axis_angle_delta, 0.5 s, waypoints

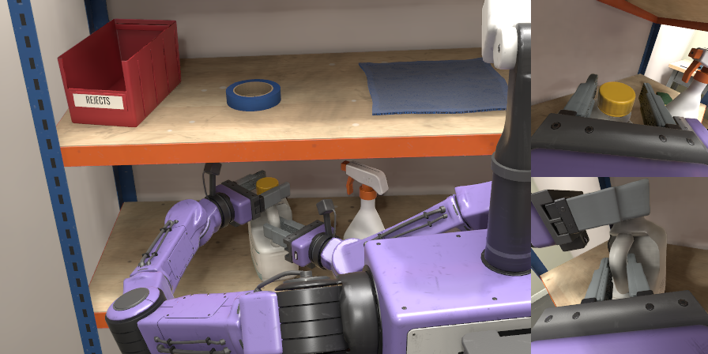R 614 247 974, 79 61 -6, 61 -79 -1, 25. L 664 245 1048, 58 -81 1, -81 -58 0, 64. Camera -707 340 1807, 88 -5 -47, -9 -99 -6

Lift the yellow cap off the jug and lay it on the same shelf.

right position: -0.1 0.1 0.0; rotation: -0.26 -0.58 0.77 0.3; gripper: 1.9
left position: -0.3 0.0 0.3; rotation: 0.02 0.00 -1.00 26.1; gripper: 2.4
